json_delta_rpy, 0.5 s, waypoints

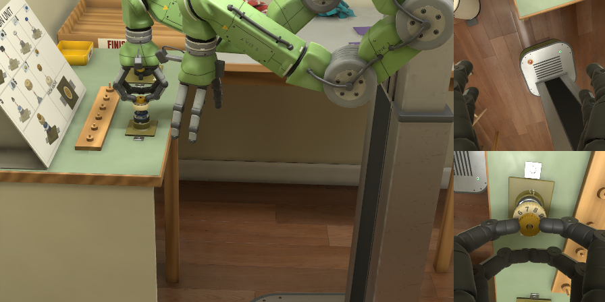R 480 -135 70, 0 0 -100, 100 7 0, 17, tips 18 -16 131, 18 17 131, -18 5 126, -18 -6 127. L 344 119 147, 4 -8 -100, -34 -94 6, 126, tips 18 74 147, 18 -74 147, -18 -74 147, -18 74 147. Base. Camera 329 1454 795, -3 -88 -48, -100 2 2

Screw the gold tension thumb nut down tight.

{"right": {"position": {"x": -6.6, "y": 0.7, "z": 0.5}, "rotation": {"roll": -0.1, "pitch": 0.2, "yaw": -20.5}, "grip": 0.03, "thumb": {"thumb_x": 0.1, "thumb_y": 17.2, "thumb_z": -10.3}, "index": {"index_x": 0.0, "index_y": -26.9, "index_z": -16.8}, "middle": {"middle_x": 0.0, "middle_y": -13.0, "middle_z": -9.2}, "ring": {"ring_x": 0.0, "ring_y": 13.9, "ring_z": -9.8}}, "left": {"position": {"x": 0.3, "y": -0.7, "z": -0.1}, "rotation": {"roll": 0.1, "pitch": 0.0, "yaw": 0.0}}, "base": {"forward": -0.1, "left": 0.4, "turn_left": 0.0}}
